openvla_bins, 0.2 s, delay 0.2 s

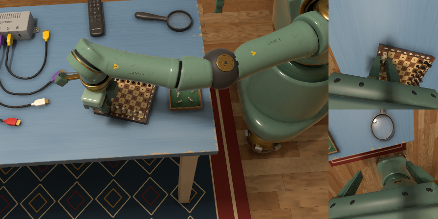R 147 -332 947, 2 46 89, -6 -88 46, 110. L -158 -12 899, 2 46 89, 22 -87 45, 16. Camera 1600, -2 -47 -88

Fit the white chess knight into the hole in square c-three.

128 128 128 128 128 128 255 128 128 128 128 128 128 0
